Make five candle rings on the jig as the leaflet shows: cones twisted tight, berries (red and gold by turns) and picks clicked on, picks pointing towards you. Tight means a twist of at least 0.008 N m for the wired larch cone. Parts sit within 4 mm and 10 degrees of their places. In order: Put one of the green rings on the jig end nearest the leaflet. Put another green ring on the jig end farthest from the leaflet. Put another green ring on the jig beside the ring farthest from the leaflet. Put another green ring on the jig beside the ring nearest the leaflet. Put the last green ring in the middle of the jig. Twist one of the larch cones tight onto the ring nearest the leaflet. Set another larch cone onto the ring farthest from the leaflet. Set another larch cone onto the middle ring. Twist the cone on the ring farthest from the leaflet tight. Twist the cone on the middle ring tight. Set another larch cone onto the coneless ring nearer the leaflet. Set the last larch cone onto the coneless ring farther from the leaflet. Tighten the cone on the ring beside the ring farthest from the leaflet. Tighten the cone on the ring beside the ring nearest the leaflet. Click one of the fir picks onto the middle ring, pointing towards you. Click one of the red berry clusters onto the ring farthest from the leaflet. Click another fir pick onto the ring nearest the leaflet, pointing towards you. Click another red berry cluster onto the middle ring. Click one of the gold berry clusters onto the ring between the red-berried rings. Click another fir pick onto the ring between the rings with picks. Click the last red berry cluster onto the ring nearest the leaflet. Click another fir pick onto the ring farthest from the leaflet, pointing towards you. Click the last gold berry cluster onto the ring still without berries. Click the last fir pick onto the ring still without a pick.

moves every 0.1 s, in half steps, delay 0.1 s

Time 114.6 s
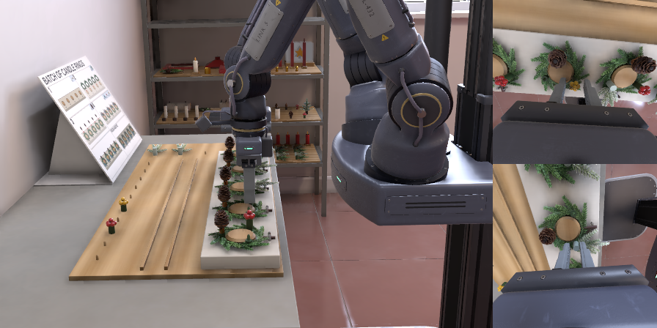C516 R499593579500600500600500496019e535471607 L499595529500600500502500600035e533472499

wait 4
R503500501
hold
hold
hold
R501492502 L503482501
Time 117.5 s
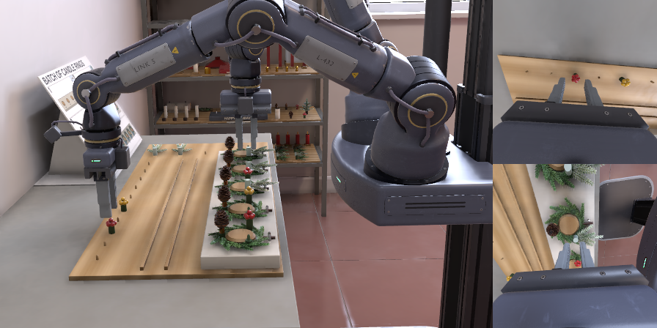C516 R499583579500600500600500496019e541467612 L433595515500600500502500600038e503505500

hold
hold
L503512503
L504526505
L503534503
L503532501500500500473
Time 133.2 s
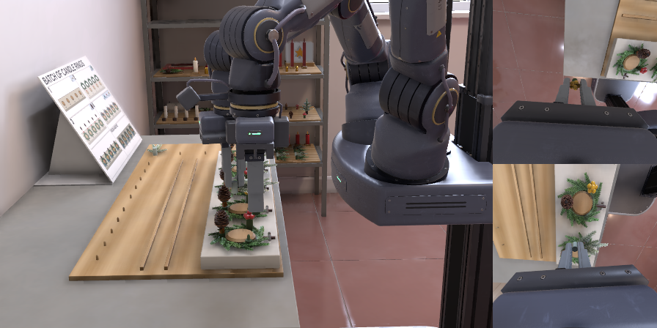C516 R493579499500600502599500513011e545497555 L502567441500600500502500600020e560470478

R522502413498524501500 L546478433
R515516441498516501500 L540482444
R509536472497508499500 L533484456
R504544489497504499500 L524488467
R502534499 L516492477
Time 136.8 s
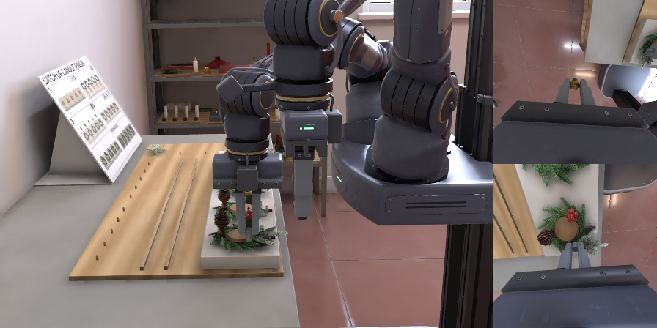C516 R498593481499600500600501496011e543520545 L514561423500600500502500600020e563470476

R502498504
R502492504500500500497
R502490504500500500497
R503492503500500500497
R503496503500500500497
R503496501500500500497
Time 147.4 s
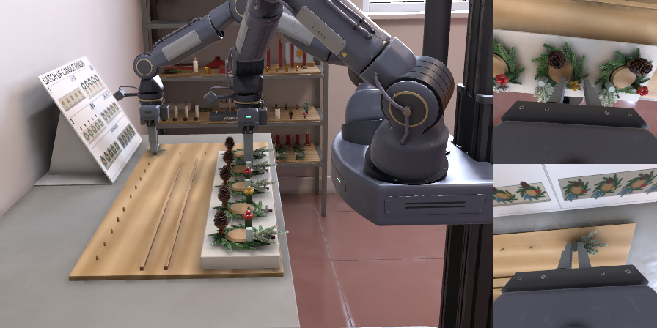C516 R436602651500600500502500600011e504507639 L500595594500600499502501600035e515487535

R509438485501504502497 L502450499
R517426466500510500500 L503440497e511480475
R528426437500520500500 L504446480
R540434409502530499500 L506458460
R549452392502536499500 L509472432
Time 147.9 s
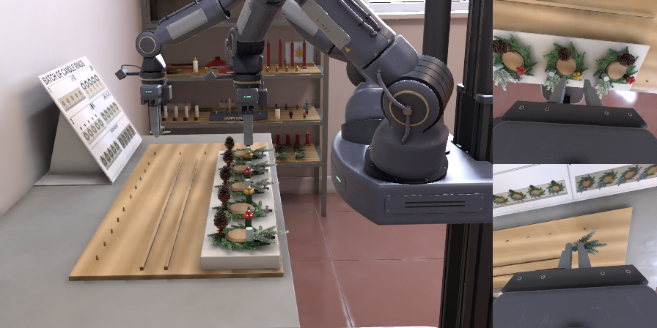C516 R440586642499600500513500599011e510495635 L501582592500600499502501600035e518482529

R552468384499538498500 L510478412
R554482378499538498500 L510482397
R556488377500540500500 L511482389
R556492377500542500500 L513482384
R554494378500540500500 L514482386e558478416
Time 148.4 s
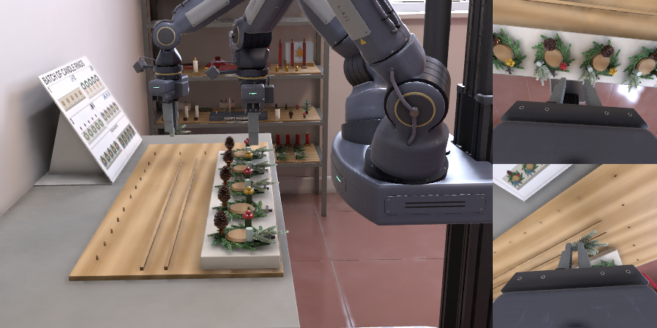C516 R455580611500600501547499588011e520481619 L503576566500600500502500600035e528474510

R554498378500540500500 L512484387
R557498375498542501500e532486421 L513484384
R556498377498542501500 L513482384
R554498378500540500500 L512482387
R554498378500540500500 L513482389
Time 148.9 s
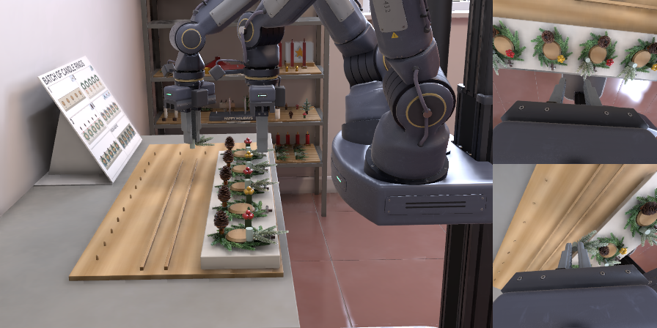C516 R469579578500600501576500565011e530475600 L507572536500600500502500600035e548468491

R554498378500542500500 L514482386
R555498380498542501500 L512482387
R555498380498540501500 L510482388
R556498377500540500500 L511480385
R554498378500540500500 L514480386
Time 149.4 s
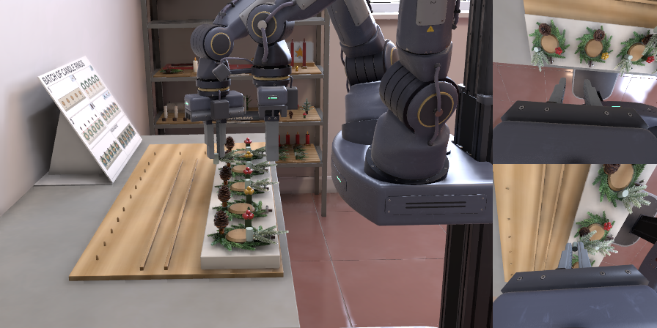C516 R484579546500600501594500533011e540477580 L510568505500600500502500600035e570464487

R553498385498540501500 L514482386
R548498394498538501500 L512482391
R541500411497530499500 L510482401
R532508430497524499500 L509484410
R521526460500516500500 L509488423
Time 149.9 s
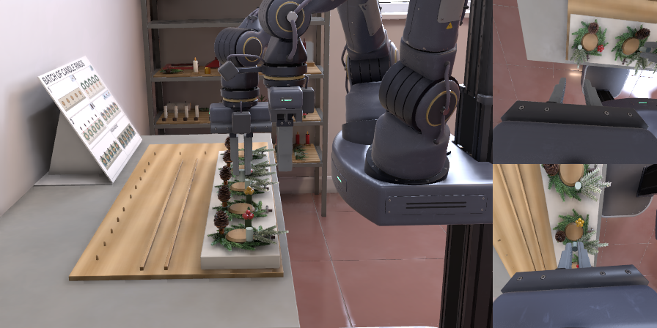C516 R497579518500600501600500501011e550485563 L513563476500600500502500600035e578463489

R510542484 L506490442
R503542497 L505492463
R503530501 L504494476
R503514501498500501500 L504496489500500500500
hold
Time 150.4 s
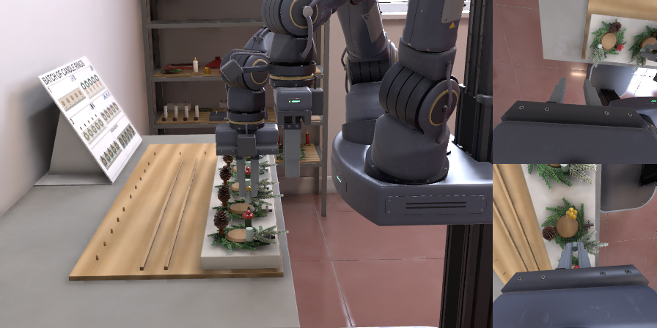C516 R499588514500600501600500496011e550491557 L514561464500600500502500600035e577463489

hold
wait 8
R500500504 L502498504
R501500506
L502498504
hold
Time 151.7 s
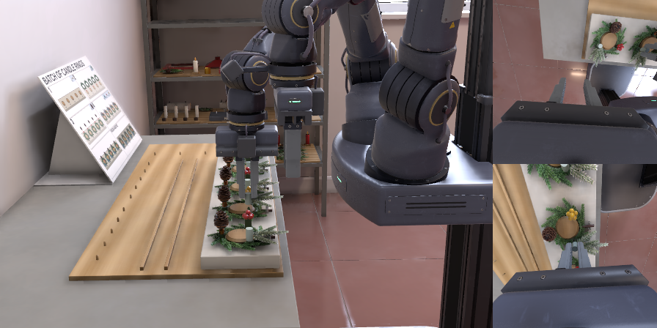C516 R498589514500600501600500496011e550490558 L514561464500600500502500600035e577463489

hold
R503502501
R503506501500498500500
R503510501
R501514502
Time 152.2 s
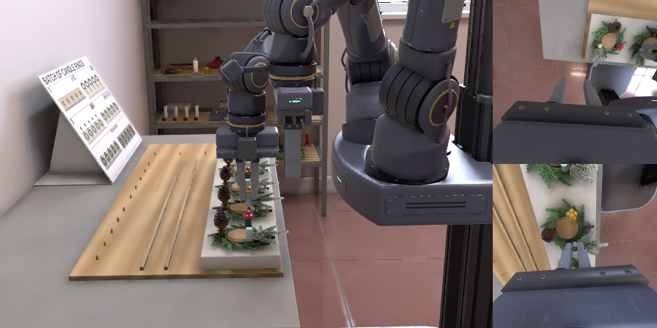C516 R499590514500600501600500497011e550491557 L514561464500600500502500600035e577463489

R501516502
R501518502
R503514501
R503514501
hold
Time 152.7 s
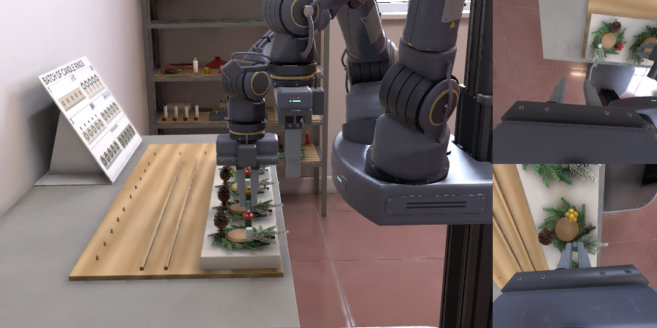C516 R498593514500600501600500497011e549492556 L514561464500600500502500600035e577463489

hold
R502504504
R502498504
R502494504
R502490504
hold
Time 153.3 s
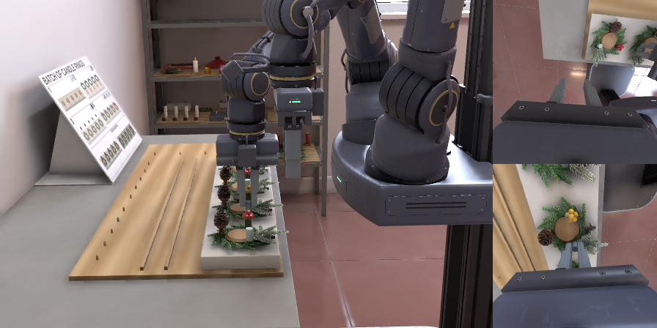C516 R498593514500600501600500497011e549492557 L514562464500600500502500600035e577463489

hold
hold
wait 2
R501502502
R501504502500500500510
R503504501500500500508
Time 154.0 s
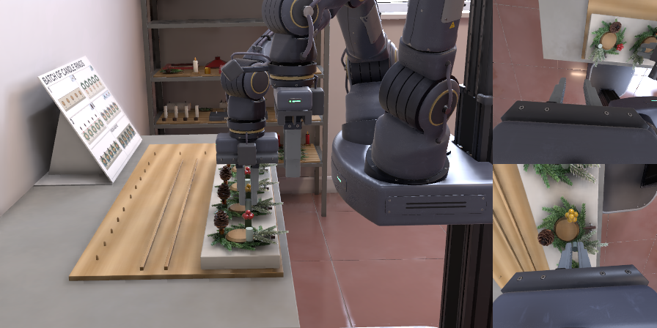C516 R498593514500600501600500497011e549492557 L514561464500600500502500600035e577463489

R503502501
hold
hold
hold
hold
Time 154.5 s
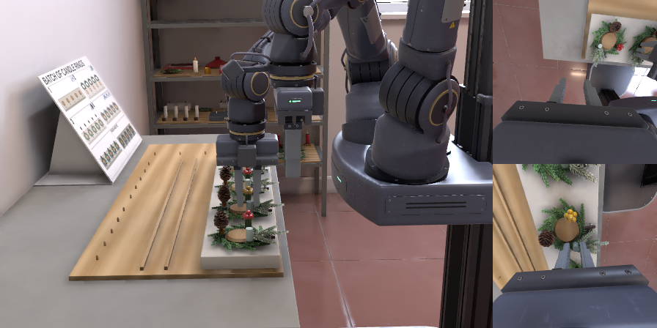C516 R499593514500600501600500497019e549492556 L514561464500600500502500600035e577463489

hold
R501484502
R501466502498500501540
R503446503498496501540
R508434507500488500540
R516430515500468500540
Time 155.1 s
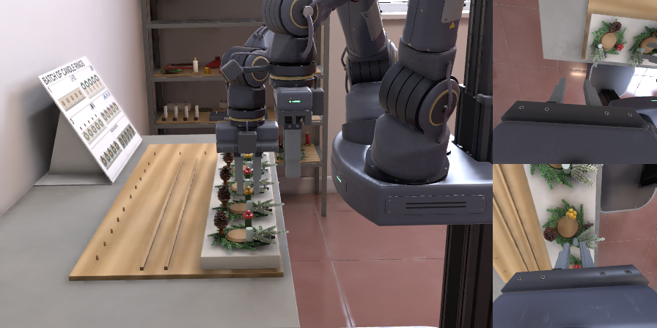C516 R499585514500600500600500500021e551489559 L514561464500600500502500600035e577463489

R527438525500446500531
R534442531500434500500
R535444532500428500500
R530452528500436500500
R523462522500448500500
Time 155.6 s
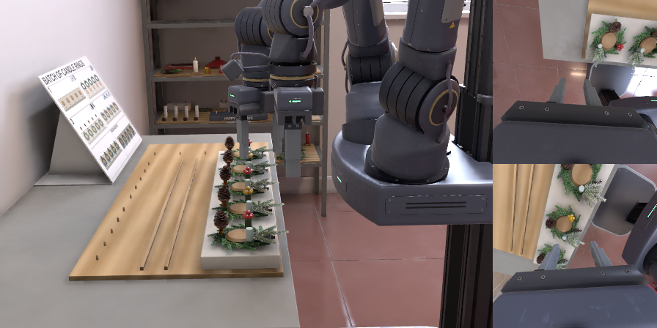C516 R506569521499600500587501550059e555477570 L514561464500600500502500600035e577463489

R516474517500466500500
R512484512502480499500
R507492506502490499500
hold
hold
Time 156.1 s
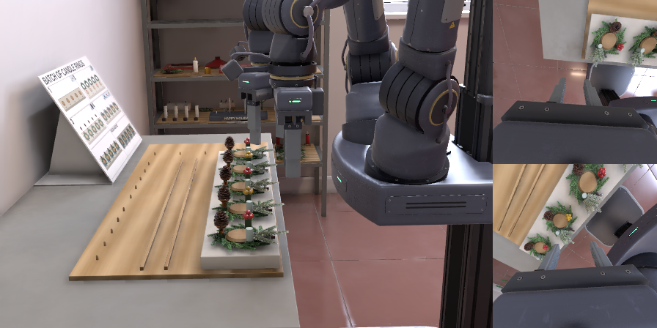C516 R509564524500600500572500569059e556472577 L514561464500600500502500600035e577463489

hold
hold
hold
hold
hold
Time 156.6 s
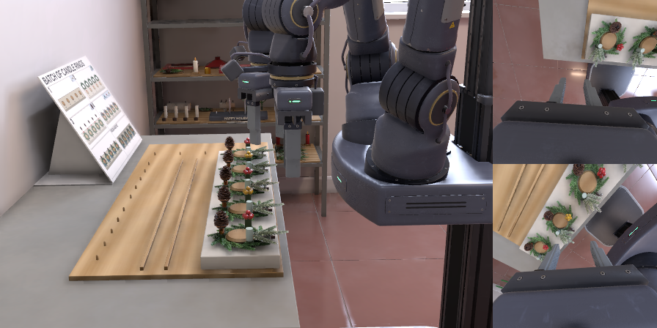C516 R509564524500600500572500569059e556472577 L514561464500600500502500600035e577463489

hold
hold
hold
hold
hold
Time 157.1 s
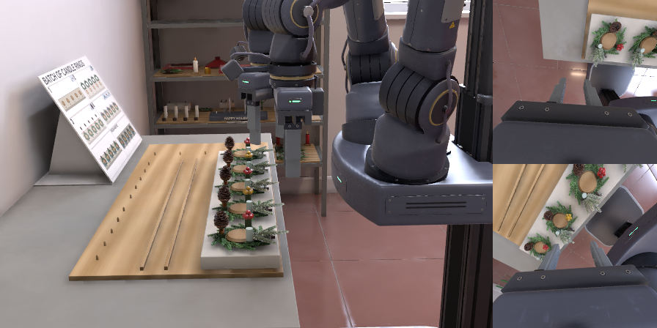C516 R509564524500600500573500569059e556472577 L514561464500600500502500600035e577463489

done
